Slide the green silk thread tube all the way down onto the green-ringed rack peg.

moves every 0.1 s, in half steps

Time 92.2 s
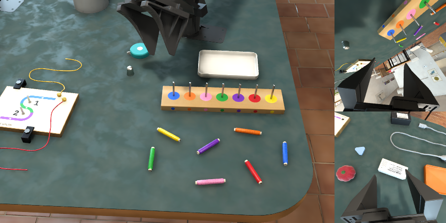C546 R350631454497568426409469475075 L499633414477568430559453434075

hold
L496498488502496504500
L492494470506488510500
L488494440512474518500
L486488400516458526497
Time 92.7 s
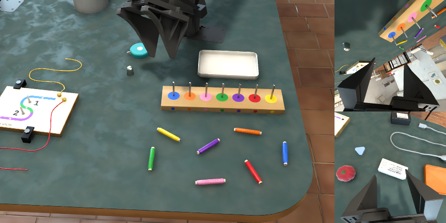C546 R350631454497568426409469475075 L499635413479572434561456434075

L480486366518444534500
L476492348520438536487
L474502346520434538500
L474506352522432538486
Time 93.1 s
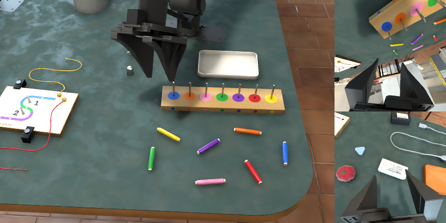C546 R350631454497568426409469475075 L498636395488579440579471446059

L476516358524430538500
L480526364528428538486
L486538384532430536500
L490550410536434534500
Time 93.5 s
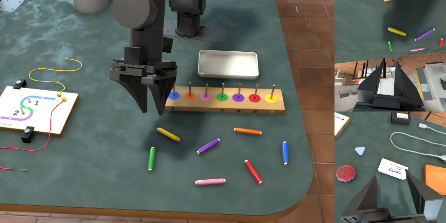C546 R350631454497568426409469475075 L495638373493583444595488471031

L494552442534444528500
L496546466530456522500
L496534486524468516500
hold
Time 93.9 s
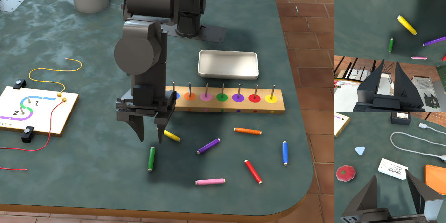C546 R350631454497568426409469475075 L494645364496588453600500491031

hold
hold
hold
hold
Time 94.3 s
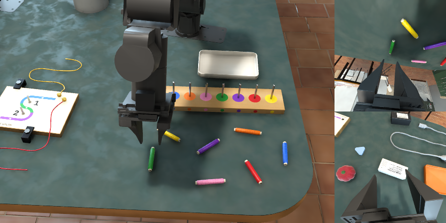C546 R350631454497568426409469475075 L494645365496590456600503495031

hold
L500506498
L498524500504498500500
L496544504506498498500
L496564506
L496584508506496496500
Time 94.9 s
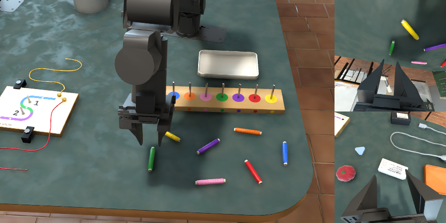C546 R350631454497568426409469475075 L493648365496590456600502495031

L498594510
L500590508504496498494
L496574500
L496556496
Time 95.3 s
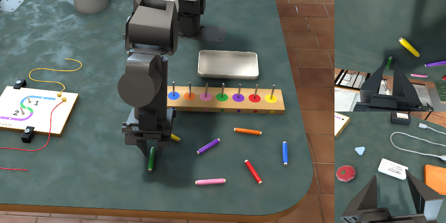C546 R350631454497568426409469475075 L494658367497591460600501496025

L494540492
L494536492496498500496
hold
L496534494498498500478
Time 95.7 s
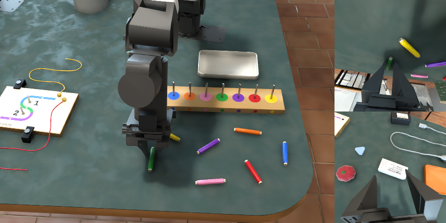C546 R350631454497568426409469475075 L494658367497591459600501496011

hold
hold
hold
L498536510
hold
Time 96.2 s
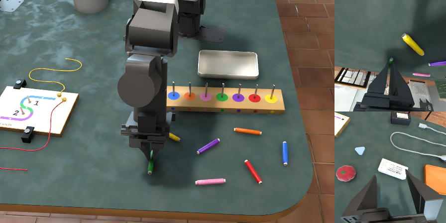C546 R350631454497568426409469475075 L493658364497590456600502496008

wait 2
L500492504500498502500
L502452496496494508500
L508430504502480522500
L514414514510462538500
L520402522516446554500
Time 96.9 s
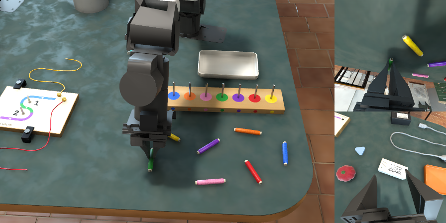C546 R350631454497568426409469475075 L494656366495590458600506500008

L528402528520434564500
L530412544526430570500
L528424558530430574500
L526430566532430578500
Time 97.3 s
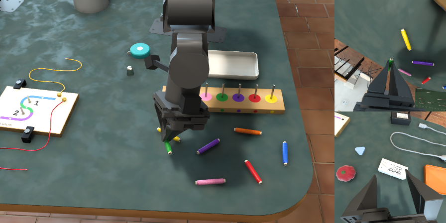C546 R350631454497568426409469475075 L501646368483591462590530531008

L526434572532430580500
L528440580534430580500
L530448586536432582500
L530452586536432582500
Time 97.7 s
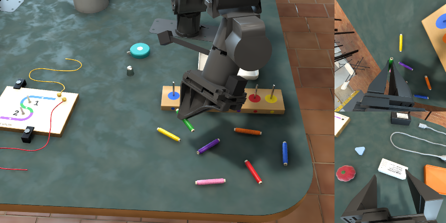C546 R350631454497568426409469475075 L509639376467587464563549561008

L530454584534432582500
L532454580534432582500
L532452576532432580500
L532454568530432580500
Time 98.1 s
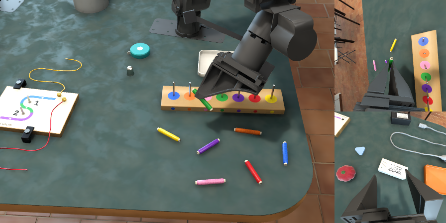C546 R350631454497568426409469475075 L518636387451579463522552583008

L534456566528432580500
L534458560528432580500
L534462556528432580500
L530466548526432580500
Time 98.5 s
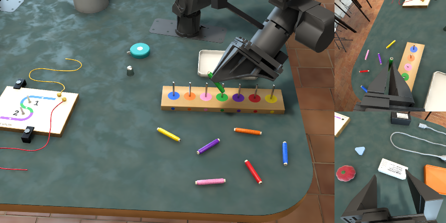C546 R350631454497568426409469475075 L525634395441567455478540589008

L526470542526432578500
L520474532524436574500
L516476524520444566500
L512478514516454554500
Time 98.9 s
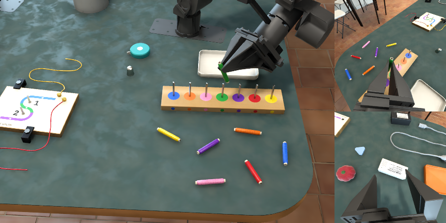C546 R350631454497568426409469475075 L530633402437554445443516581008

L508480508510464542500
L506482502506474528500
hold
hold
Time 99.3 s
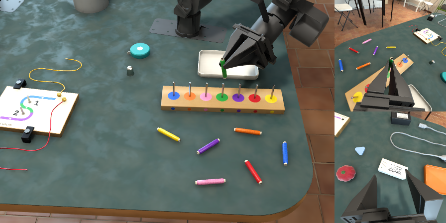C546 R350631454497568426409469475075 L530633403436548440431501573008

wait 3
L502490500
hold
hold
L506502498498494510500
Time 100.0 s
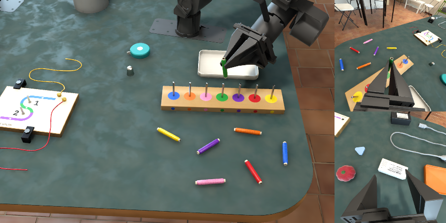C546 R350631454497568426409469475075 L531632403437547439430500572008

L510512496502494518500
L512518496502492524500
L512522494504492528500
L510514494502492524500
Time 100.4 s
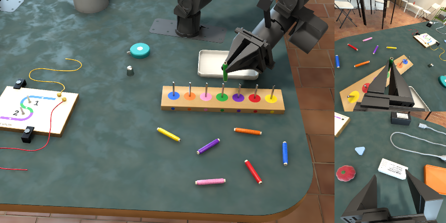C546 R350631454497568426409469475075 L532635402434544439429491570008

hold
L506496496496496508500
L504496496
hold
L502498498
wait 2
L500508500502498506500
L498516502506500508500
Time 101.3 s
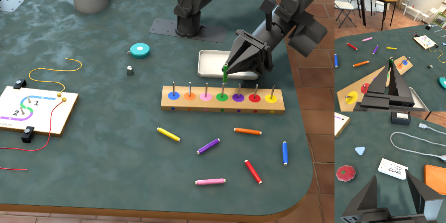C546 R350631454497568426409469475075 L532635402433542438429489570008

L498522502508500510500
L498526502508500512500
L498526502510500510500
L498530504510502508500
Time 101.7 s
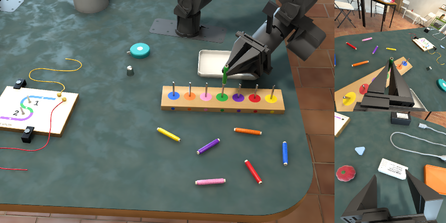C546 R350631454497568426409469475075 L532636402432539438429485569008

L498530504510502504500
hold
hold
hold
hold
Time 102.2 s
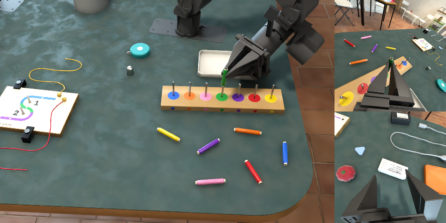C546 R350631454497568426409469475075 L531638402431538439429482569008

L496524506510504492509
L492530506516506486500
L492536508520508476500
L494542510524508468500
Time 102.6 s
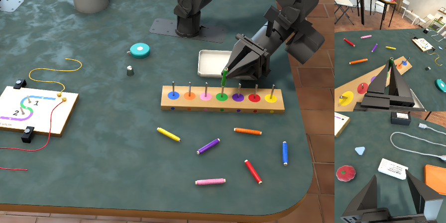C546 R350631454497568426409469475075 L531638402431540440430481569009

L496546512526510460509
L498552512526510458500
L500556514528510458500
L502560514530510458500
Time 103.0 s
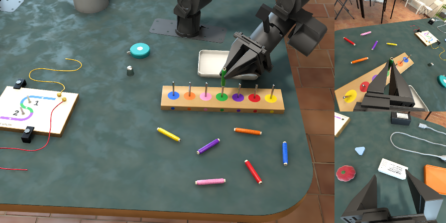C546 R350631454497568426409469475075 L530639402435552444430487570009

L502566516530510456500
L504566516530508458500
L504564514526506464500
L504558514
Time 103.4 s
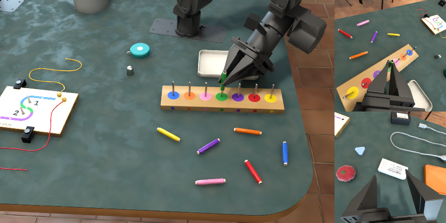C546 R350631454497568426409469475075 L530645403442566452431491572009

hold
L502532508
hold
hold
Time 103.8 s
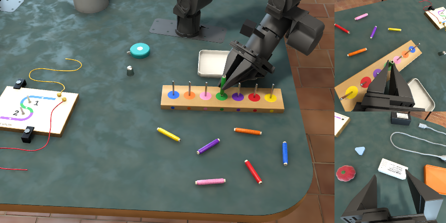C546 R350631454497568426409469475075 L531648403444569454431492572009

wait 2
L502506502502500498515
L502500500500500498500
L502498500
L504496500
L510492502500500496500
L518482506500500492500
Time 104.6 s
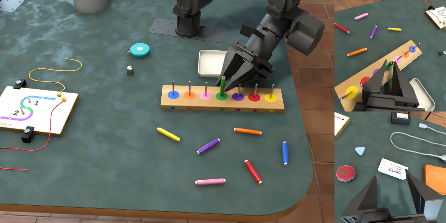C546 R350631454497568426409469475075 L531648404444569454431492572024

L528462514498502490500
L540440524
L546418532
L540406538
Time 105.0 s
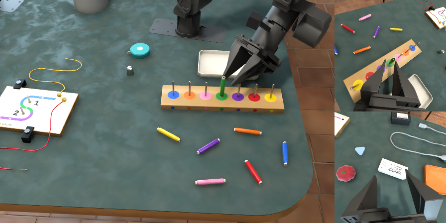C546 R350631454497568426409469475075 L536643405447570453430495571024

L526406540
L512410540504508500500
L504420534
L500434528
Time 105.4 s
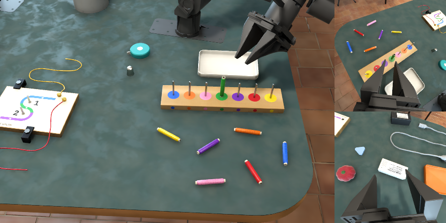C546 R350631454497568426409469475075 L541632408448571452430497571024

L496452522
L496468518
L496480514
hold
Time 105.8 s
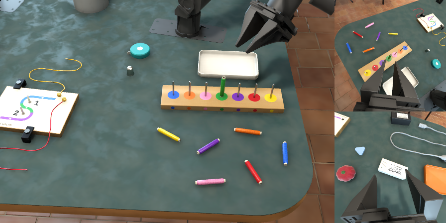C546 R350631454497568426409469475075 L540627410445570454431493572024

hold
hold
hold
hold
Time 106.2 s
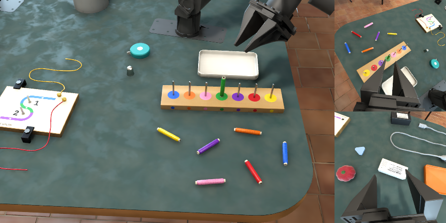C546 R350631454497568426409469475075 L539627411445570455431493572024

hold
hold
hold
hold
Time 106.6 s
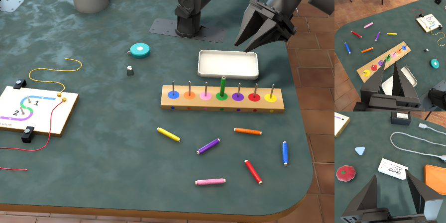C546 R350631454497568426409469475075 L539627411445570455431493572024

done
